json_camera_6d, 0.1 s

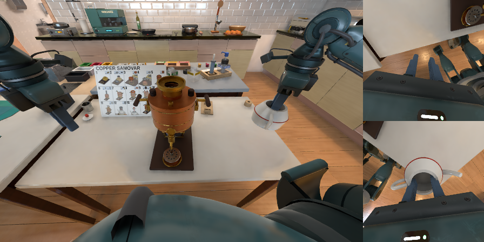R 307 -47 399, 0 73 68, 57 -56 60, 35. L -304 7 324, 0 73 69, 89 31 -33, 28. Base. Head -17 43. Camera 509, 0 -73 -68
{"right": {"position": [0.307, -0.047, 0.399], "rotation": [-0.819, -0.389, 0.423, 0.574, -0.560, 0.597], "gripper": 0.035}, "left": {"position": [-0.304, 0.007, 0.324], "rotation": [0.453, -0.612, 0.648, 0.891, 0.311, -0.330], "gripper": 0.028}, "base": [0.000, 0.000, 0.000], "head": [-0.293, 0.752]}

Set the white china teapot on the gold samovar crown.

{"right": {"position": [0.281, -0.068, 0.391], "rotation": [-0.904, -0.290, 0.313, 0.427, -0.621, 0.657], "gripper": 0.038}, "left": {"position": [-0.304, 0.007, 0.323], "rotation": [0.453, -0.612, 0.647, 0.891, 0.311, -0.330], "gripper": 0.028}, "base": [0.000, 0.000, 0.000], "head": [-0.292, 0.752]}
